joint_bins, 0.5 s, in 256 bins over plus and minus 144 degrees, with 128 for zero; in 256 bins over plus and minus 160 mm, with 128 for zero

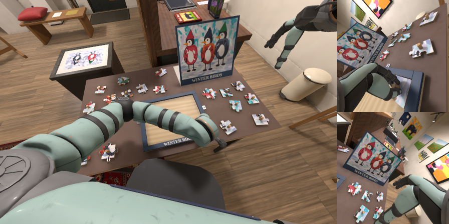R joints 93 80 -55 118 -134 102 -152, 502 -247 315, 0 0 -100, 100 0 0, 81, tips 13 -10 103, 18 89 104, 3 90 105. L joints 64 13 -74 112 63 -126 134, 370 -103 31, 1 -1 -100, -99 16 -1, 7, tips 13 -28 104, 21 -46 105, 5 -49 105. Torso joints 221. Camera 144 -8 529, 48 13 -87, 18 -98 -4

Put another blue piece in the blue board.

128 128 128 128 128 128 128 255 128 128 128 128 128 128 128 128 128 129 129 132 131 134 122 130 85 128 134 128 127 118 128 128 121 128 128
